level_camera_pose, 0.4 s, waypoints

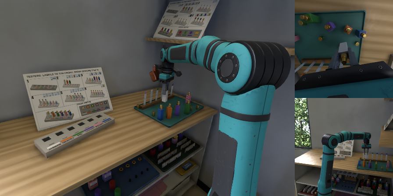R 129 327 900, 1 100 0, -56 1 -83, 26. Camera 488, 2 38 92, 100 -5 0
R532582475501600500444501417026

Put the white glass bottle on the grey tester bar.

R502582459500600500505500400000
